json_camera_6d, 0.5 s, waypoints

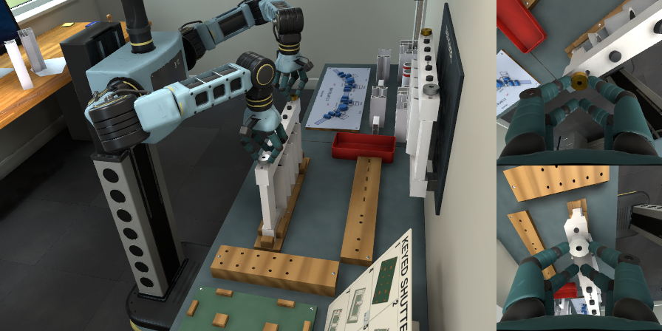R 45 -32 1078, 13 78 62, -89 -18 43, 23, tips 18 -20 131, 19 20 131, -19 9 128, -19 -8 127. L 125 -221 1346, 5 79 61, -79 41 -46, 19, tips 19 18 131, 19 -18 131, -19 -8 127, -19 7 127. Base. Camera 834, -10 -82 -56
{"right": {"position": [0.045, -0.032, 1.078], "rotation": [-0.444, 0.602, -0.664, -0.886, -0.185, 0.425], "gripper": 0.023, "thumb": [0.018, -0.020, 0.131], "index": [0.019, 0.020, 0.131], "middle": [-0.019, 0.009, 0.128], "ring": [-0.019, -0.008, 0.127]}, "left": {"position": [0.125, -0.221, 1.346], "rotation": [0.611, 0.455, -0.648, -0.790, 0.406, -0.459], "gripper": 0.019, "thumb": [0.019, 0.018, 0.131], "index": [0.019, -0.018, 0.131], "middle": [-0.019, -0.008, 0.127], "ring": [-0.019, 0.007, 0.127]}, "base": [0.000, 0.000, 0.000]}

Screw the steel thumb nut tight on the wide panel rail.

{"right": {"position": [0.054, -0.021, 1.061], "rotation": [-0.954, 0.017, 0.300, 0.238, -0.568, 0.788], "gripper": 0.008, "thumb": [0.019, -0.011, 0.129], "index": [0.019, 0.005, 0.126], "middle": [-0.019, 0.007, 0.127], "ring": [-0.019, -0.006, 0.127]}, "left": {"position": [0.148, -0.222, 1.345], "rotation": [-0.612, 0.559, -0.560, -0.774, -0.279, 0.568], "gripper": 0.004, "thumb": [0.019, 0.008, 0.128], "index": [0.018, -0.004, 0.126], "middle": [-0.019, -0.004, 0.126], "ring": [-0.019, 0.004, 0.126]}, "base": [0.000, 0.000, 0.000]}
